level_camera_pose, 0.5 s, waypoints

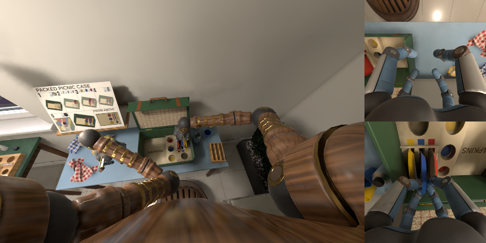R -10 908 434, -9 98 16, -78 -17 60, 6, tips 0 -12 178, 14 1 178, 1 13 178, -11 -1 178. L -418 785 232, 0 100 0, -61 0 -79, 65, tips 0 42 179, 42 0 179, 0 -42 179, -42 0 179. Base. Camera 1083, 0 84 54, 100 0 0
R498727359491598516422483560006t500500500i500500500m500500500r500500500 L395696308500600500439500421065t500500500i500500500m500500500r500500500 B500500500

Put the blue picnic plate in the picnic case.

R498730359492598516421483560000t499509495i494494497m494488493r508504496
